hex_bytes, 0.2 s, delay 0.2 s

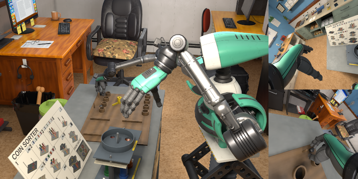R -203 951 1833, -1 100 -1, -61 0 79, 26, tips 15 26 124, 24 67 125, 6 67 125, -10 40 66, -22 39 59. L 27 497 863, 0 100 1, 93 0 37, 96, tips 15 12 123, 21 -106 124, 4 -106 125, -13 -107 122, -28 -104 102. Base. Camera 977, 0 45 89, 100 -1 0

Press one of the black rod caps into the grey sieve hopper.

800800800800800800DD08008138008007D98008007DE800800800800800800800800800800800800800000800800800800800800800800800800800800800800800800800800
